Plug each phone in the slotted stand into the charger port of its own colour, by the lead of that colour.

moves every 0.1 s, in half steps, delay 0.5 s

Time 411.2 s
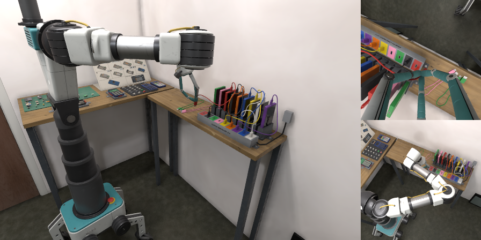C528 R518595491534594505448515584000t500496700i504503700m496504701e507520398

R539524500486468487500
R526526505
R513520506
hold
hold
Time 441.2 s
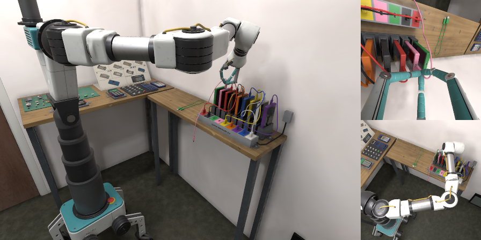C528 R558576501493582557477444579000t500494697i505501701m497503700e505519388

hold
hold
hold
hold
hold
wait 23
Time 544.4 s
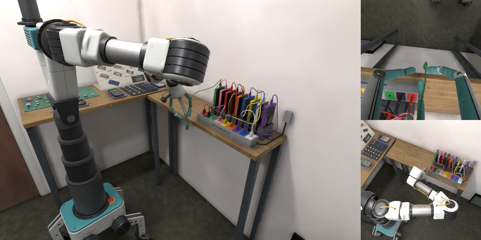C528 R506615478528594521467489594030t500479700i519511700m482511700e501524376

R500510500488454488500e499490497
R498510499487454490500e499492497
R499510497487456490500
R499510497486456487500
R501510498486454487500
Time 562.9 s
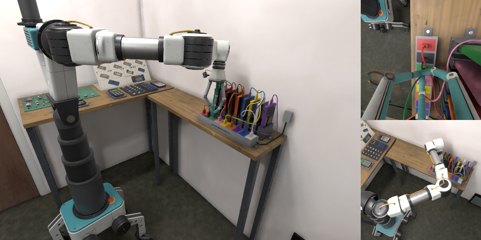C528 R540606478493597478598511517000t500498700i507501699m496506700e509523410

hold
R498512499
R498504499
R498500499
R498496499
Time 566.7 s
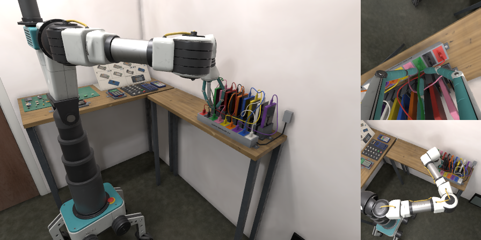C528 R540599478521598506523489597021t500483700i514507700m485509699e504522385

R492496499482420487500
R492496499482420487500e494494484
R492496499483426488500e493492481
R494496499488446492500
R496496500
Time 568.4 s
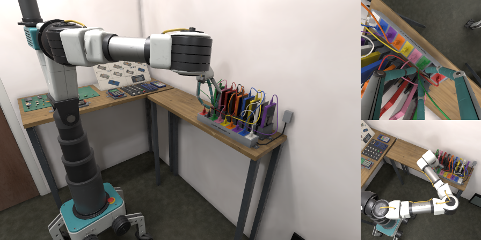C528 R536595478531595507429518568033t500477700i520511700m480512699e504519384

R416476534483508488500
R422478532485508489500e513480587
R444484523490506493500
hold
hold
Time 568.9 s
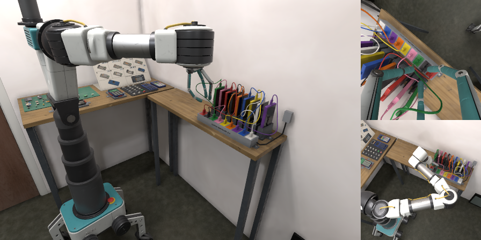C528 R526588481537593496434529569037t500475700i521512700m478512699e507516395

hold
hold
hold
R492484514
R488470527
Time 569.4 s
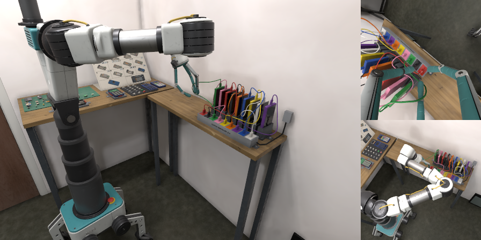C528 R515584486542590487439538569037t500475700i521512700m478512699e508513407

R484458541
R482456545e497466545
R482454545e494450541
R481456542m501502500e493452539
R482470529
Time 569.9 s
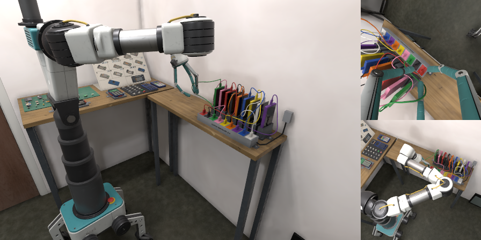C528 R514583487542590487439538569037t500475700i521512700m478512699e509512409

R487478518m501505500
Rm501506500
Rm501507500
Rm501508500
hold
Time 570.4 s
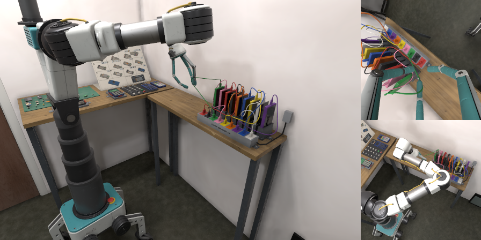C528 R512575495541590486439539569036t500475700i521512700m478508700e508504418

R498496504501498498500m501508499
R511500501501496498500
R517502497502488496500m500508499
R515502496503474493500
R510502492503462488500
R508502493504454486500m499502500
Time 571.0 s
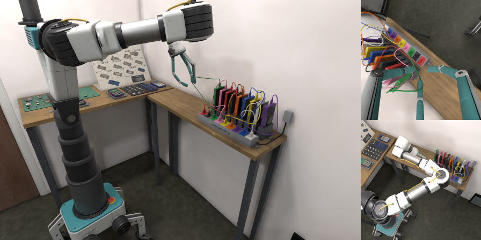C528 R512574496541590486439539569036t500475700i521512700m479510700e508503419

R508502493504452486500m499501500
R508502493504452486500m499499500
R509502491505452485500m500497501
R509502491503452484500m500496501
R509502491503452484500e487516417
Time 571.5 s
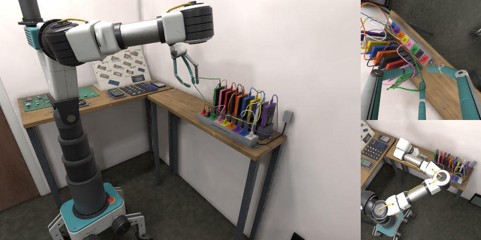C528 R516575496547588494432541560038t500475700i521512700m479517699e508506412

R510502493502452486500m500498500e486518415
R507500494503460488500
hold
hold
R497498501501496498500
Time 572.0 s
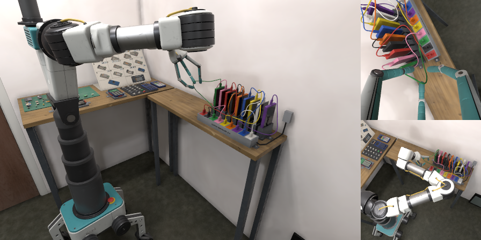C528 R519576495555583514419548535037t500475700i521512700m478514700e507510398

hold
hold
hold
hold
hold
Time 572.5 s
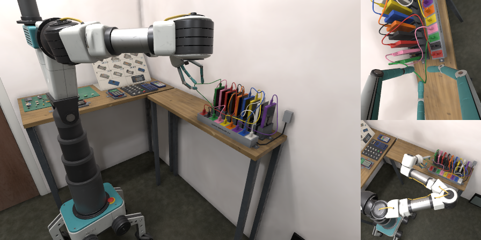C528 R520576495555579526417552519037t500475700i521512700m478513700e505512389

hold
hold
hold
hold
hold
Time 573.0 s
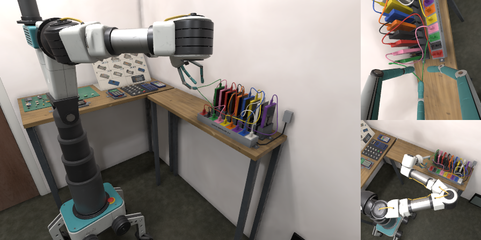C528 R520576495555579527417552518037t500475700i521512700m478513700e505512389

hold
hold
hold
hold
hold
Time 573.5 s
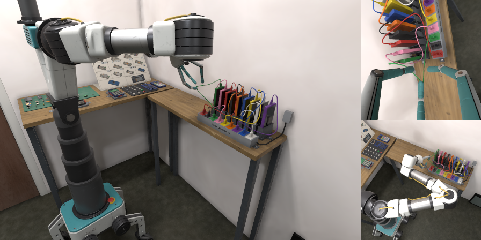C528 R520576495555579527417552518037t500475700i521512700m478513700e505512389

R499498502
R502498505 B498500500
R507498510 B494500500
R512496512 B491501500
R515496516 B489501500
R520496520 B488501500
R520498520 B488500500
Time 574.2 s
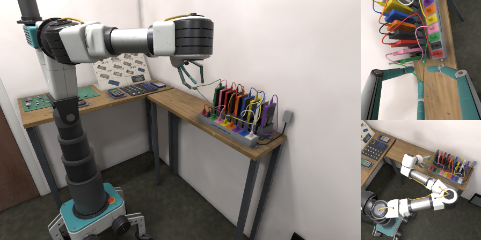C528 R520576495556579527417552518037t500475700i521512700m478513700e505512389

R516496514 B490500500
R511498509 B494500500
hold
hold
hold
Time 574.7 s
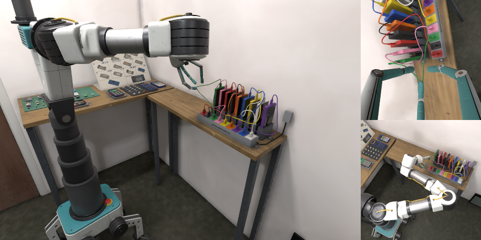C528 R520576495555579527417552518037t500475700i521512700m478513700e501512388

R496496500
hold
hold
R479476497t500499500i501501500
R461454493t500494500i506504500m495503500
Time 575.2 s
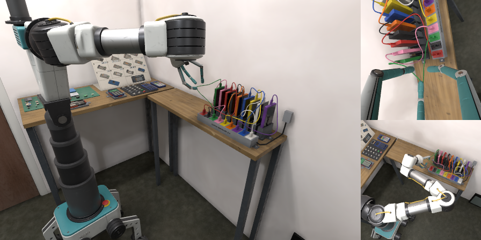C528 R520576495555579527417552518037t500475700i521512700m478513700e500512387

R445434490t500489500i510506500m491505500
R440430488
R447440491
R459454493
R467466496
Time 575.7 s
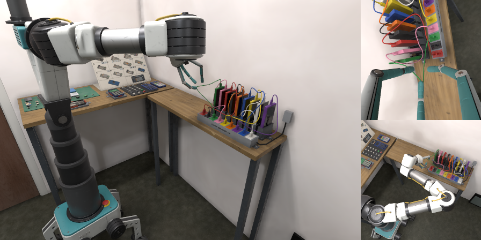C528 R518573495555579527417552518040t500473700i523513700m477513700e500511387

R472468498e507538503
R479474497e506558505
R488486497e504554500
Re501530494
R496496498500500500500
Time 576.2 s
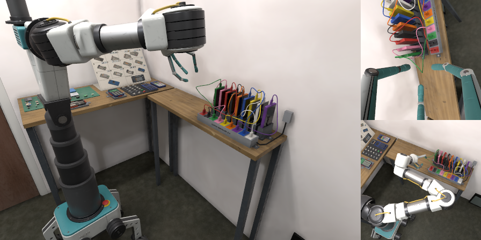C528 R509562493556579527417553518059t500464700i531518700m469518700e499506388

hold
hold
hold
hold
hold
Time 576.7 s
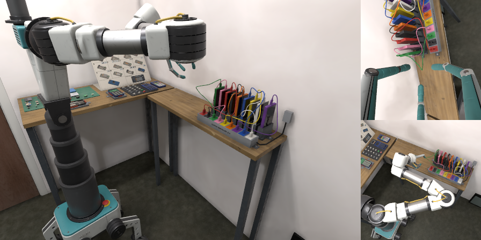C528 R506559492555579527417552518059t500464700i531518700m469518700e501513390

hold
hold
hold
hold
hold
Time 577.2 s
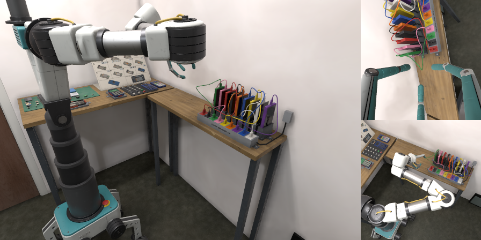C528 R506559492555579527417552518059t500464700i531518700m469518700e501513390

hold
hold
hold
hold
hold
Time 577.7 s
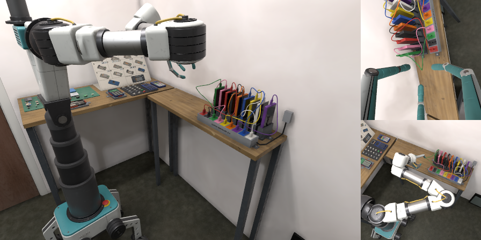C528 R506559492555579527417552518059t500464700i531518700m469518700e501513390

done
